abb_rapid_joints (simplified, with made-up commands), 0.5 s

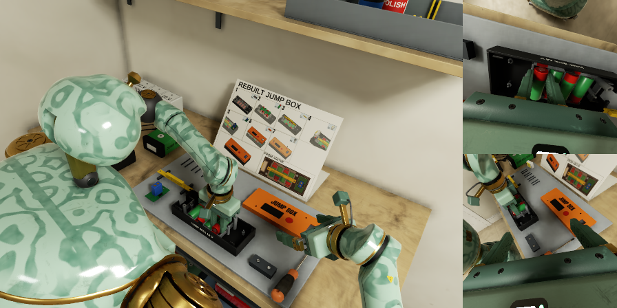R joints 45 73 -29 120 -84 69 -59, 452 -228 196, 24 78 -58, 95 -30 -1, 110. L joints 101 12 -103 106 115 -92 127, 403 -3 52, 1 0 -100, -11 99 0, 25. Torso joints 286. Base. Camera -56 -440 804, 59 52 -61, 69 -72 5
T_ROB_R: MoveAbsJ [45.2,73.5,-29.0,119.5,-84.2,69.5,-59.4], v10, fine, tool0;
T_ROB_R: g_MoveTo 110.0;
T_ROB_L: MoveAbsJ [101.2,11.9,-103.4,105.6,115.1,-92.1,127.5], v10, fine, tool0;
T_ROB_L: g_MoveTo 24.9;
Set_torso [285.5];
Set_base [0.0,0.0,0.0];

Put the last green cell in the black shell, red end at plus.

T_ROB_R: MoveAbsJ [45.3,73.4,-29.0,119.5,-84.3,69.5,-59.3], v10, fine, tool0;
T_ROB_L: MoveAbsJ [101.0,12.1,-103.5,105.9,114.6,-91.9,127.5], v10, fine, tool0;
T_ROB_L: g_MoveTo 39.9;
Set_base [0.1,0.0,0.0];
